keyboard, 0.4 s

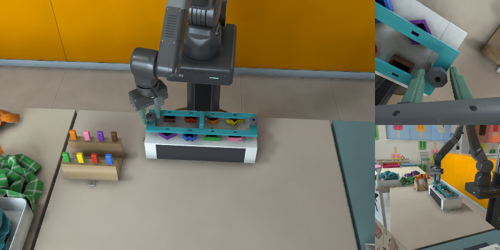R -121 1006 949, 0 100 0, -85 0 -53, 38. Base. Camera 1125, 0 74 67, 100 0 0

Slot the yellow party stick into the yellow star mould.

> r12 s1
